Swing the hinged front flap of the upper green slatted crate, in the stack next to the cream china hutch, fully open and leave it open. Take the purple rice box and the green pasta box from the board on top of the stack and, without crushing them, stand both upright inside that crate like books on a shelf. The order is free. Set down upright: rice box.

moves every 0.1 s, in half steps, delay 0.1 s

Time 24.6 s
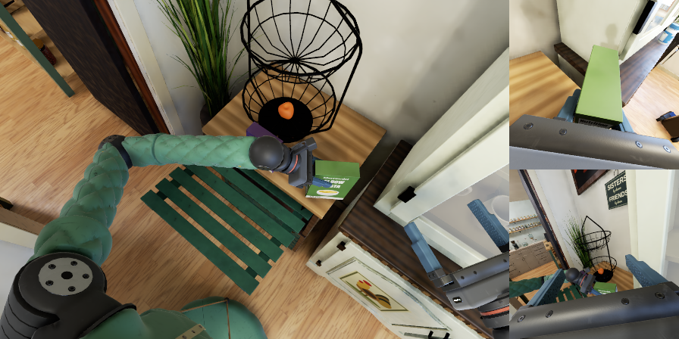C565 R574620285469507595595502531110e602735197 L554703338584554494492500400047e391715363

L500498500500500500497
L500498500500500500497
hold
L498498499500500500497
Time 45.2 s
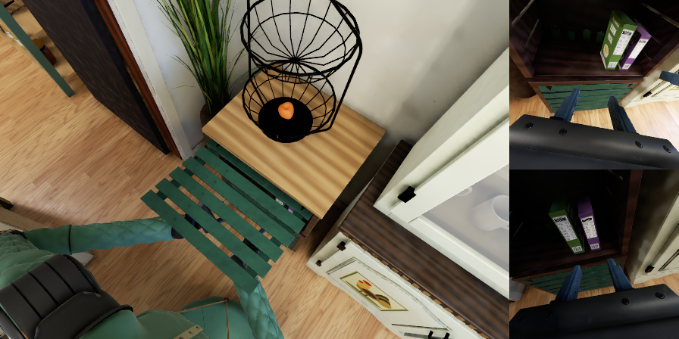C565 R517798320554554565577500436048e535773168 L471802345570554546555500416053e319728292

done
